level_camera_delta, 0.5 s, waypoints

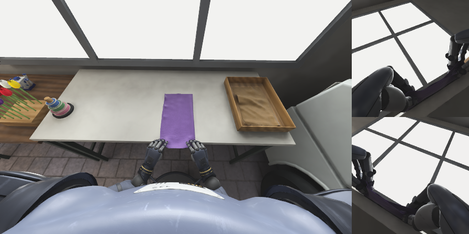R 70 618 214, -38 36 85, -15 -93 33, 0, tips 15 36 126, 21 51 126, 3 51 127, -13 48 122, -27 49 109. L -59 617 217, 43 36 83, -17 93 -32, 0, tips 15 -39 126, 22 -51 126, 4 -51 126, -12 -47 122, -28 -49 109. Base. Head 3 58. Camera 638, 0 85 53, 100 0 0

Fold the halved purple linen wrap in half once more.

R501420537476501489500t502521492i498487495m501493496r501498499l500500500 L500421538476498512500t502478491i498513495m500506497r500501500l500499500 E499500
